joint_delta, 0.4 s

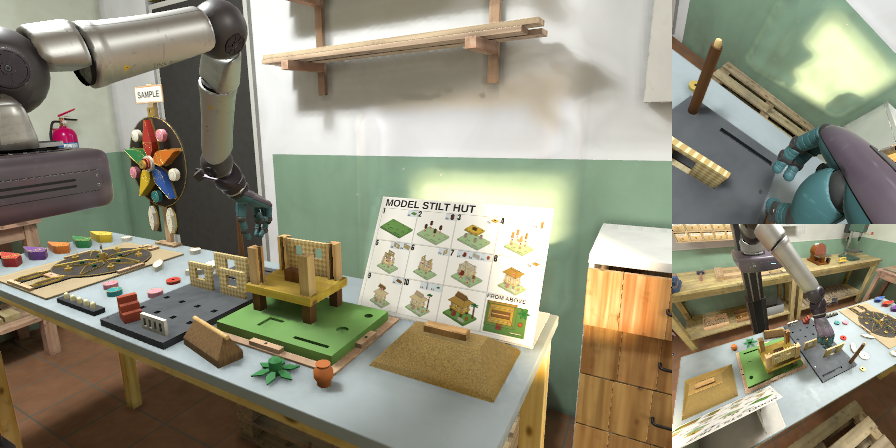R joints 13 77 39 84 58 -36 -78, 652 131 147, 0 -1 -100, 100 -3 0, 25, tips 15 27 124, 24 67 126, 7 67 125, -10 40 66, -21 39 60. Torso joints 967. Base. Camera -244 -718 455, 82 53 -23, 54 -84 -4

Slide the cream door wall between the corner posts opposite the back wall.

R396601501365518482490501t500500500m500501500r500500500l500500500 B500500500
